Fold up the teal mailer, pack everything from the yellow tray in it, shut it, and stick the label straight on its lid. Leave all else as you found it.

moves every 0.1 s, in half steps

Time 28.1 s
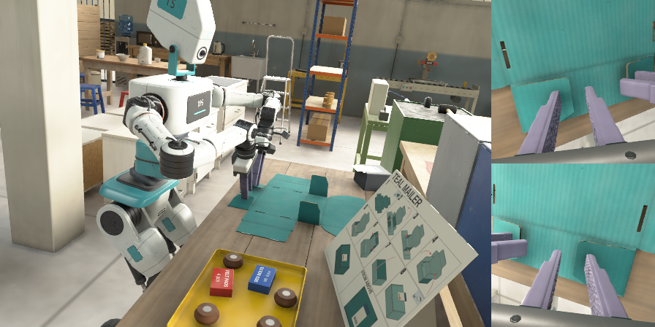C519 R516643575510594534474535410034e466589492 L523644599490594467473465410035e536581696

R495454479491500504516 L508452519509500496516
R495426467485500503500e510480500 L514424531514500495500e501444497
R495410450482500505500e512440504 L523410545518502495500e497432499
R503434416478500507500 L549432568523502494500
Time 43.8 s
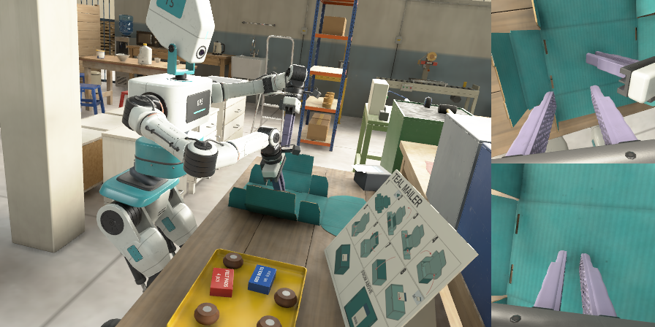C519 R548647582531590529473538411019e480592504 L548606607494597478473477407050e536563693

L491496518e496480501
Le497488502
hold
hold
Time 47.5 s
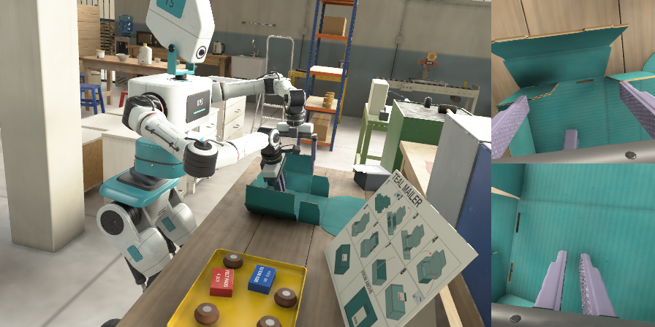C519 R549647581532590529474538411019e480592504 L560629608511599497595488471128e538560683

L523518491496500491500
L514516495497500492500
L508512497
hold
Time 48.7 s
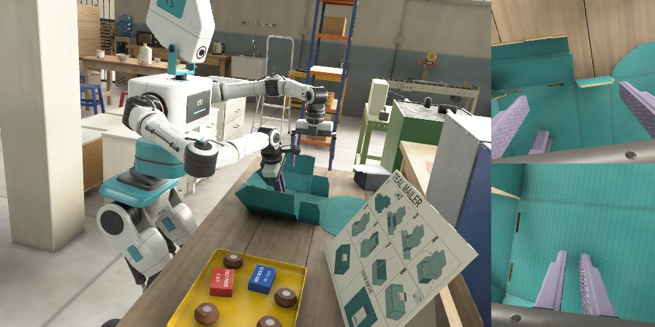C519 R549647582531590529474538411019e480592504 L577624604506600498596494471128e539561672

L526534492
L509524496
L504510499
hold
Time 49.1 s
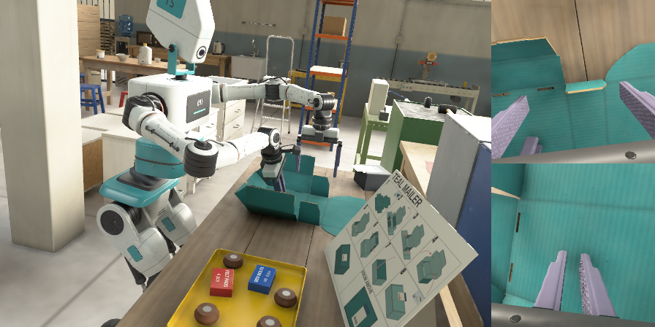C519 R549647582531590529474538411019e480592504 L580629603505600499596495471128e539564668

hold
L503524498500502500500
L503546498
L502554499500502500500
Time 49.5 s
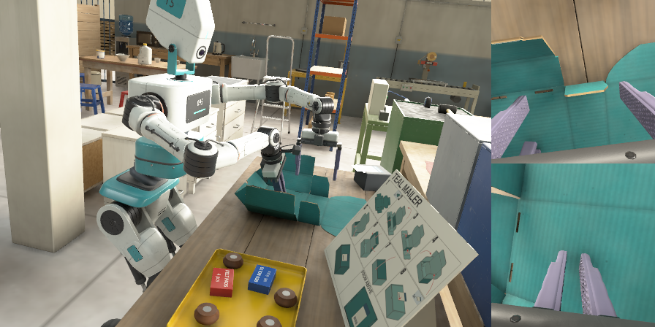C519 R549647582532590529474538411019e480592504 L580632602505600499595495470128e539566668

L497544499
L488524503
L481504508
L481490508499500503500
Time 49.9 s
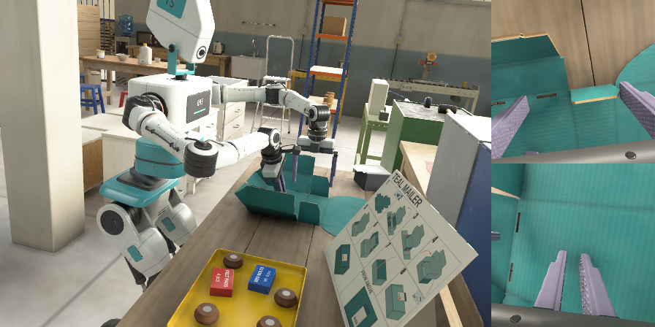C519 R549647582531590529474538411019e480592504 L577639603506600499595494470128e540568671

L480484506502500506500
L475480505503500508500
L467476508502502511500e497480507
L457474515506504515500
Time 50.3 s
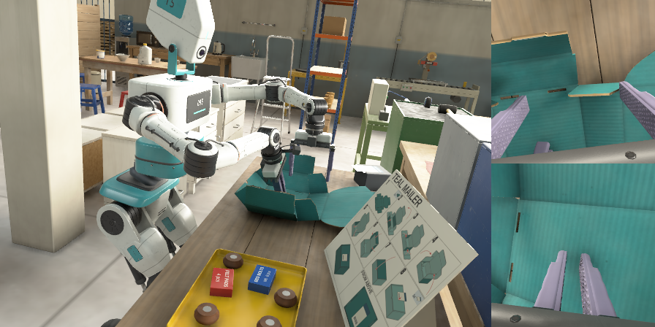C519 R549647582531590529474538411019e480592504 L574634604504600499595496470128e539565673

L452476518506506520500
L449482521509510523500
L446488525510512525500
L447498522510514525500
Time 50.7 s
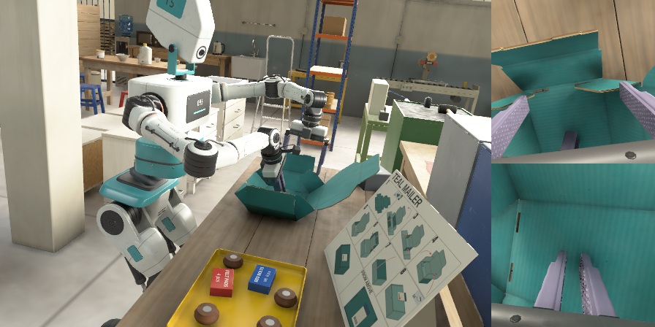C519 R549647582532590529474538411019e480592504 L563627609491600504593509464128e539562675

L454506517509514520500
L461514514507510517500
L467516513506506515500
L477518509505504511500
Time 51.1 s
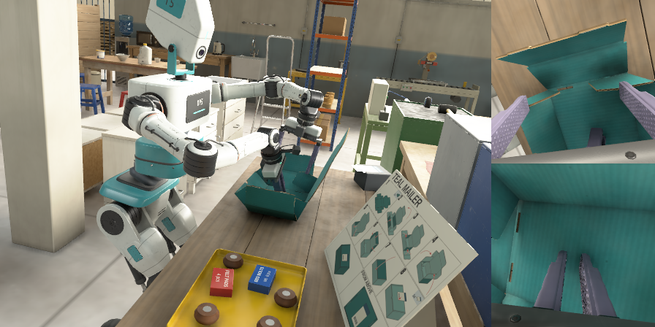C519 R549647582532590529474538411019e480592504 L555626612483598508589518458128e539562676

L485516506
L492516503503502508500
hold
hold
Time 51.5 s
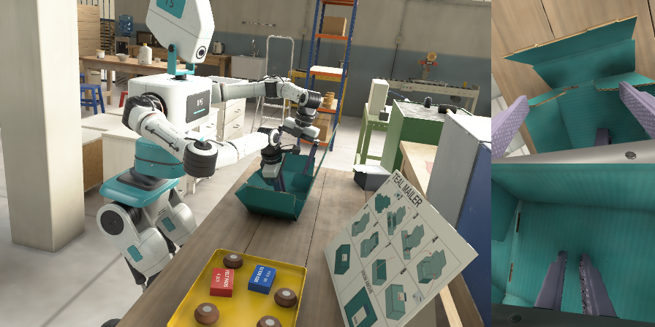C519 R549647582532590529474538411019e480592504 L554627612483598509588519458128e539563676

L484520499501490502500
L472528498498480497500
L479528502497486495500
L495524503498494494497
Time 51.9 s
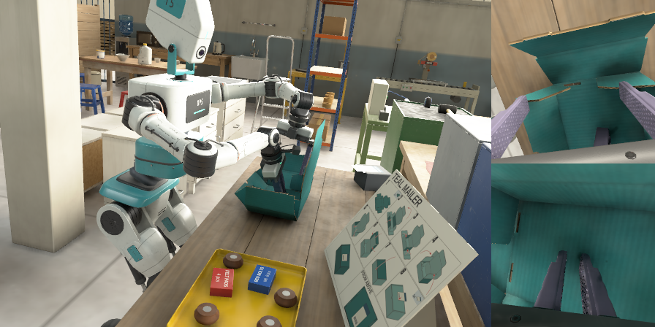C519 R549647582532590529474538411019e480592504 L550629612488599505593513465128e539563681

L501518502501498497500
L504516499501500502482
L511516498501500504500
L517518496501500504478
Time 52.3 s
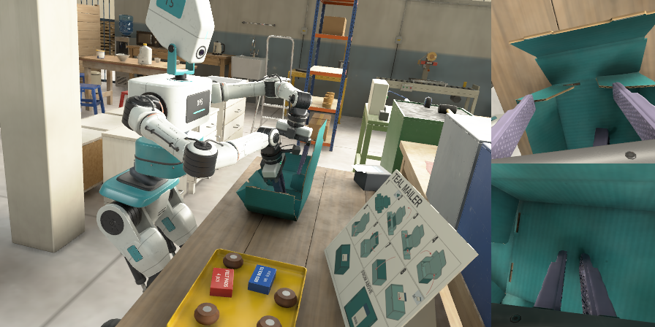C519 R549647582532590529474538411019e480592504 L550629612489599505593512465110e539563681

L523518494
L522520493502498499483
L526522492498496494500
L523520491496498491483
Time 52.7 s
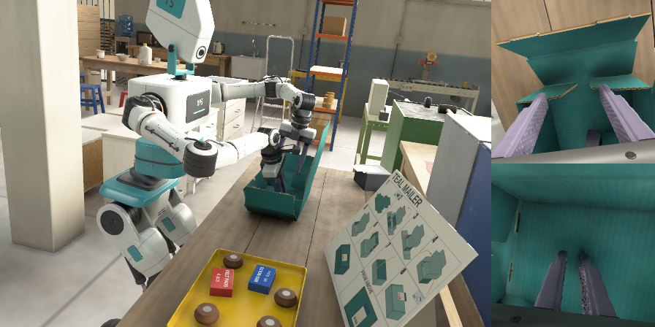C519 R549647582532590529474538411019e480592504 L554630610490599504594511467074e539563679

L524524493495498489500
L518522495497496488485
L517526496495496486500
L511522498496498491491
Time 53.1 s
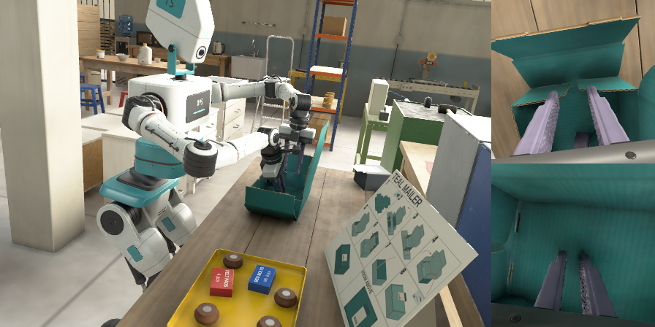C519 R549647582532590529474538411019e480592504 L557632609500600500595500469040e539563681

L509524499500500500500
L504520499503502508500
hold
hold
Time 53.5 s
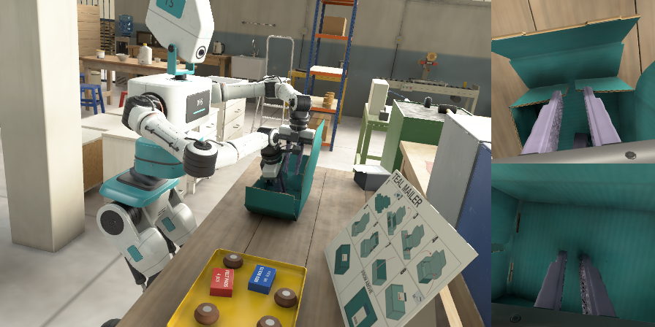C519 R549647582532590529474538411019e480592504 L557632609499600501595501468030e539564681

hold
R493506497501500504511
R491474494
R488430486
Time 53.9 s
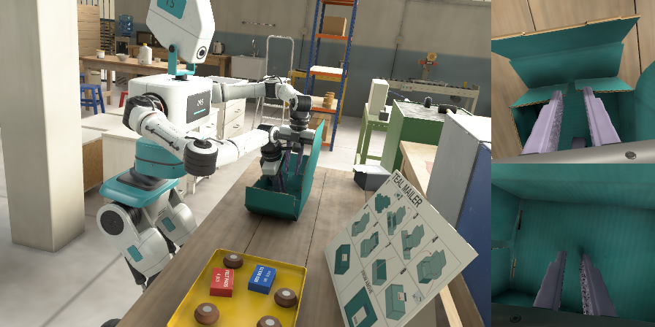C519 R547643581530591529473538411020e480590503 L557633609499600501595501468030e539564681

R489392476503500501521
R480390453503502501500
R472404424506502501500
R467424402507502500500
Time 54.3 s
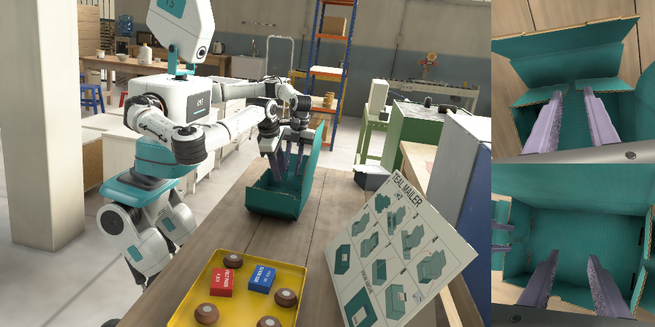C519 R542620568532589532472541413041e473581496 L557633609499600501595501468030e539564681

R464440387507502500500
R463448382510504500500
R462454381510504500500
R462474381512504499500
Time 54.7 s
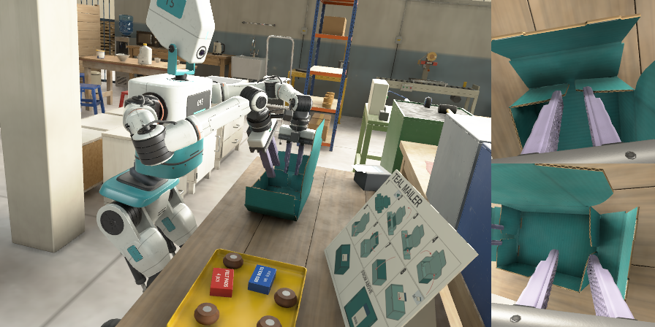C519 R533608542534586537470547417041e453578484 L557632609499600501595501468030e539564681

R463496382516506499500
R465518386522506497500e394504480
R470538397524506496500
R482564435519504496500
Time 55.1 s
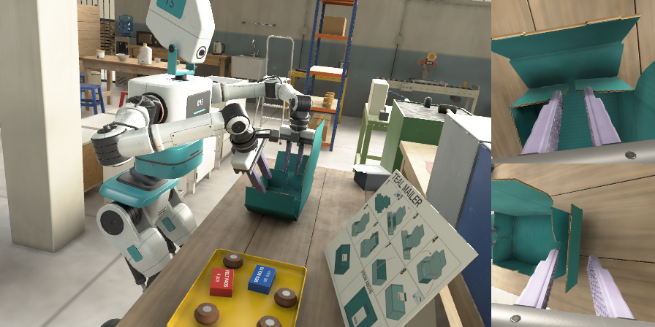C519 R525614519538578549469561427041e429580480 L557632609499600501595501468030e539564681

R495584475517502496500
R506594501514502495500
R510588518511502495511
R515550536
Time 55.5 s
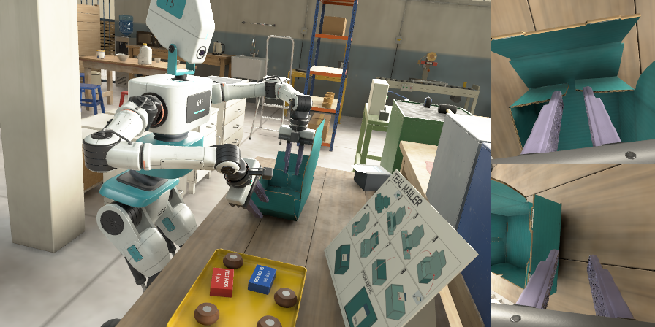C519 R526632520541571557470569434041e423584480 L557633609499600501595501468030e539564681

R519508552503500498520
R522484560504496499500
R523478562504494499518
R523484562502490499500
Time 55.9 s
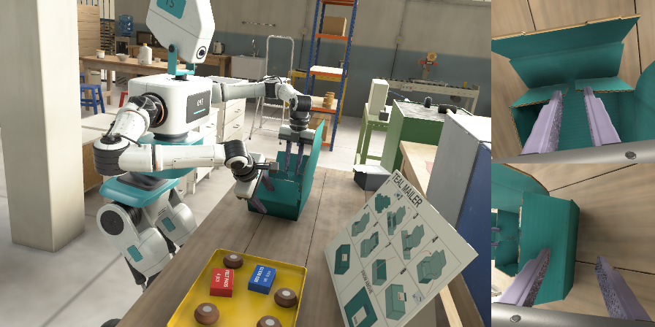C519 R531629534541569560474571435065e429586480 L557633609499600501595501468030e539564681

R522492565502488499500
R522500565504490499500e542506505
R521506563503494501500e541504506
R518510555497496502500
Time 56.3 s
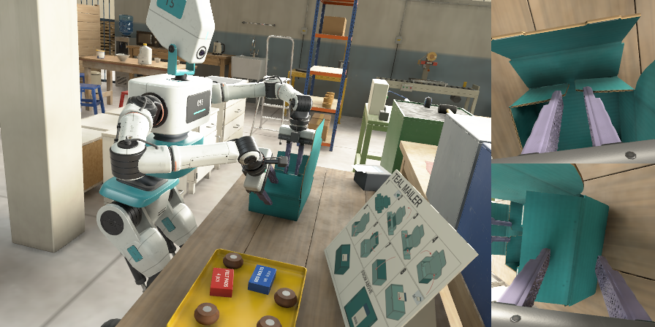C519 R535629548536569563478572434065e439588481 L557633609499600501595501468030e539564681

R516516545489498502494
R510520529478502503500
R507520517467504505490
R504522509460506505500
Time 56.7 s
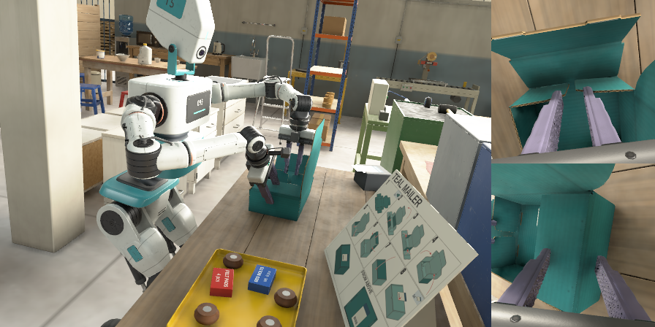C519 R537632554535580548475558422056e447587483 L557633609499600501595501468030e539564681

R502524503455506504484
R502528499453506503500
R503530501455504504490
R502528496458502507492
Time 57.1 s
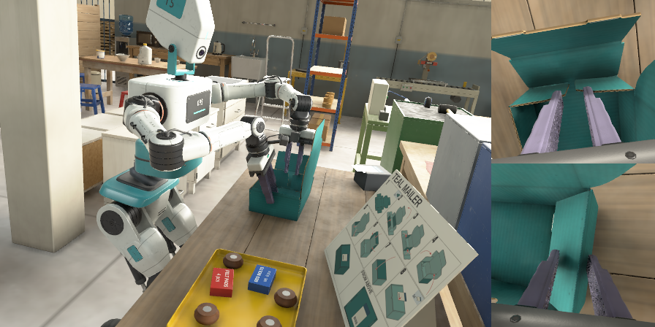C519 R537636553534593516470526408040e460583488 L558632609499600501595501468030e539564681

R501528497465500509490
R500526493472500509500
R498524489477500509490
R498520489485500506490
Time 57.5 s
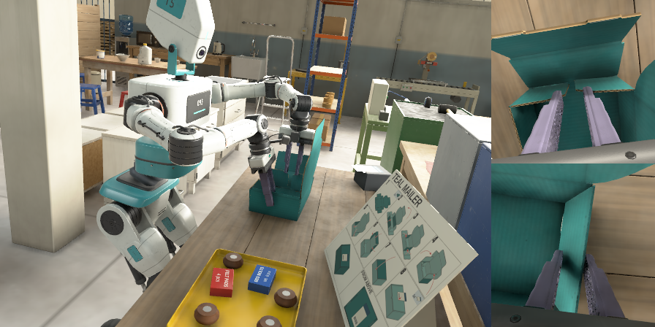C519 R536640552529596496469505405027e471581494 L558633609499600500595501468029e539564681

R497522485490500507480
R497520485493500505500
R498518487497500502500
hold
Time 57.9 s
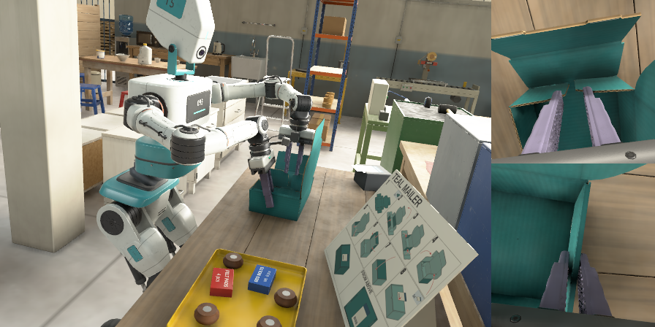C519 R536642550528596492469501405012e473581495 L558633609499600500595501468029e539564681

R499514491499500503500
hold
R500512493499500503497
hold
